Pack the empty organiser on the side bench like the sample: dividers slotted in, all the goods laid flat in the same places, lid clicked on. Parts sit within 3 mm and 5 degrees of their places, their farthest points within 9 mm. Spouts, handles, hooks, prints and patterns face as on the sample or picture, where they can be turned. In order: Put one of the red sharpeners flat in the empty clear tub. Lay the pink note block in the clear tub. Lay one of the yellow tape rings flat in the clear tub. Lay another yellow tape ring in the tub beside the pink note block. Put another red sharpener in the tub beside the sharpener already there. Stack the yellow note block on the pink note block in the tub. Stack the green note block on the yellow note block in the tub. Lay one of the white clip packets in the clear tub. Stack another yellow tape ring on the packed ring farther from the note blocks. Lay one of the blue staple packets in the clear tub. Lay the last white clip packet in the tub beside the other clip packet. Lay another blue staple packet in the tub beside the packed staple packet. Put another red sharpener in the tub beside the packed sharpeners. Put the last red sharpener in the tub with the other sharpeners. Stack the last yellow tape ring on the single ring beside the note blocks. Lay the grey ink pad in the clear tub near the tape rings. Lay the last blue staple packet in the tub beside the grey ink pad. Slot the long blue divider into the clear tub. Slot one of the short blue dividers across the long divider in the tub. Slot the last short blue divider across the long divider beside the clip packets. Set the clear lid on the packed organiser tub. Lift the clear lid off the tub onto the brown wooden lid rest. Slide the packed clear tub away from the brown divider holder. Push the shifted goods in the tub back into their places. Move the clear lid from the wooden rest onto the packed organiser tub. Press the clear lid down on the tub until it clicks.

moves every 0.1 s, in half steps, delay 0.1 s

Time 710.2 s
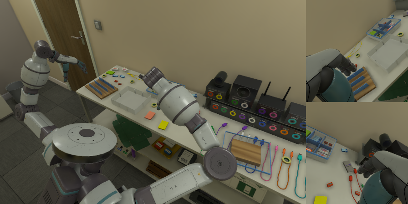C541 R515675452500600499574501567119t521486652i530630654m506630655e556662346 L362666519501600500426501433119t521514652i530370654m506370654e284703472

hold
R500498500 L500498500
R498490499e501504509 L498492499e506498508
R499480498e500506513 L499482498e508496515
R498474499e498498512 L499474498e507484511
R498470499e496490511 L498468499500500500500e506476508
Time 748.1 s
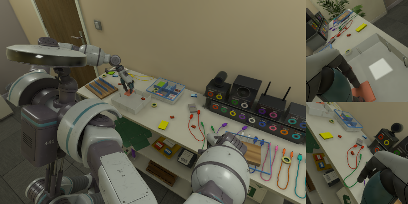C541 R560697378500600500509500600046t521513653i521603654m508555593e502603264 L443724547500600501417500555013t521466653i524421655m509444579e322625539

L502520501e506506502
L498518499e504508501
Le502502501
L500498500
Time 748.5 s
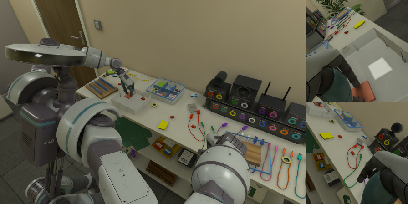C541 R560696378500600500509500600046t521513653i521603654m508555593e502602264 L443729547501600501417500555013t521466653i524421655m509444579e324627540

hold
hold
L499500502
hold
Lt501493498i501507498m500500502
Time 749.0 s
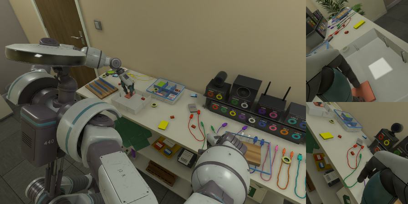C541 R560696378500600500509500600046t521513653i521603654m508555593e502602264 L443729547501600501417500555013t521466653i524421655m509444579e324627540

Lt500499499i499499499m500504506
Lt500503500i499494500m500501512
Lt500504500i499493500
Lm500499506
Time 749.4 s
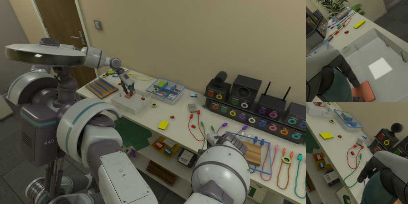C541 R560696378500600500509500600046t521513653i521603654m508555593e502602264 L443729547501600501417500555013t521466653i523419655m509447585e324627540

Lt500502500i500498500m500500503
Lm500500502
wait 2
L500492500
L500480500
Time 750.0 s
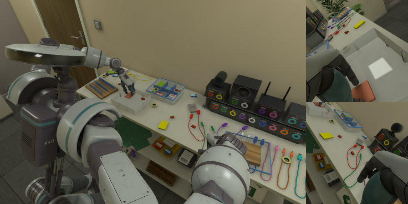C541 R560696378500600500509500600046t521513653i521603654m508555593e502602264 L443729547501600501417500555020t521470653i523414655m509446593e324627540

L500460500
L500444500501498502500
L496432499501492502500
L490430497500484500500t500499500i500503500
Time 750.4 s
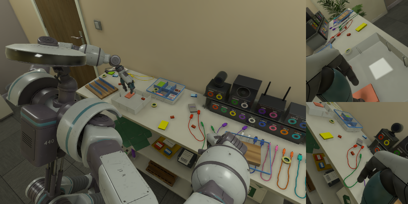C541 R560696378500600500509500600046t521513653i521603654m508555593e502602264 L442721548500600501416499555020t521470653i523414655m509446593e322623539

L481440494498470499500t500495500i500506500
L471454493498456499500t500492500i501509500
L465470491500448500500t500490500
L465482491500444500500t500497500i501506500e441464467
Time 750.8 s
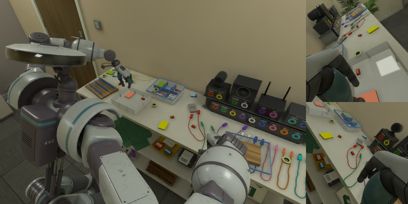C541 R560696378500600500509500600046t521513653i521603654m508555593e502603264 L439708547500600501407500536013t521466653i523419655m509446593e313614534

L465488491500444500500t500497500
L463490493499446502500t501500500
L463488493499448502500t501495499i501505498m500500498
L458488493500450500500t500499500i500501500m499500500e445502468
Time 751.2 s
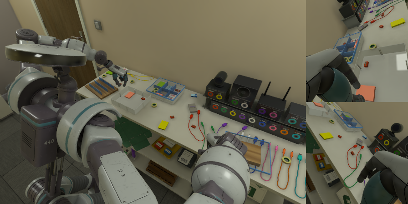C541 R560696378500600500509500600046t521513653i521603654m508555593e502603264 L431705545500600501400500496005t521461653i524425655m509446593e302606527

L442490497501452498500i500501500e422538461
L426492502500456500500t500498499i500503499m500500499e412558454
L416490508500466500500t500499500i500499500m500500501e406568444
L409496512500480500500e403586435
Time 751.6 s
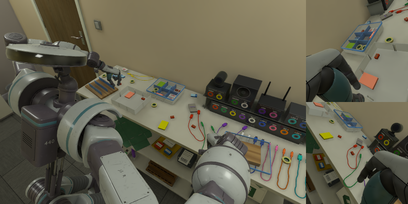C541 R560696378500600500509500600046t521513653i521603654m508555593e502603264 L419702544500600501408500461002t522459653i524427655m508446592e286611519

L400498517502496501500m500500501e401600419
L394502520501508502500e408610411
L389506520499520502500e422620407
L389502527499526502500e439612412
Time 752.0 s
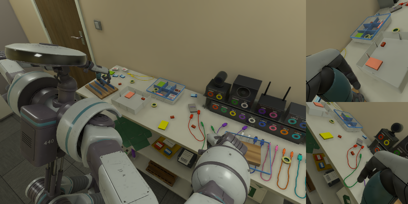C541 R560697378500600500509500600046t521513653i521603654m508555593e502603264 L397702547500600501410501456002t522458653i524426655m508446593e265633502

L393504534500530500500e463588430
L401508543499528502500
L419508559499522502500
L442506572499516502500
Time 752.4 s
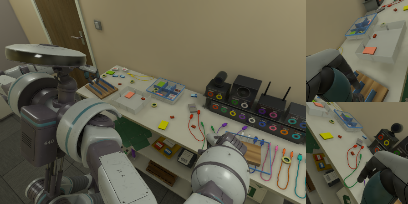C541 R560696378500600500509500600046t521513653i521603654m508555593e502603264 L374704554501600501403501474002t522458653i524426655m508446593e255653486

L469508589
L492510602499502502500
L510510612499498502500
L522510618500494500500
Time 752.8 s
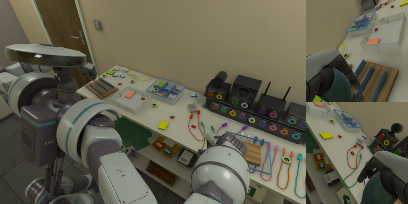C541 R560696378500600500509500600046t521513653i521603654m508555593e502603264 L366706572501600500402501481002t522458653i524426655m508446593e258646493

L529512622502490501500e582380592
L531514625502490501500e598406591
L531514625502490501500e602436584
L529514624502490501500e600466575
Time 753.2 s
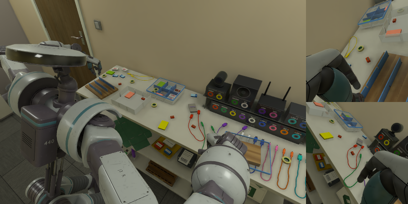C541 R560696378500600500509500600046t521513653i521603654m508555593e502603264 L371708598500600500403500476002t522458653i524426655m508446593e276621512

L529522611502492501500e595488565
L524532593502492501500
L519540569
L512548543504496499500
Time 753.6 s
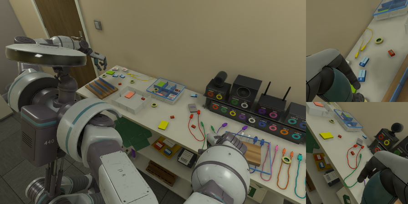C541 R560696378500600500509500600046t521513653i521603654m508555593e502602264 L376712621500600500405500470002t522458653i524426655m508446593e297618527

L506544521
L500532506
L500518500
hold
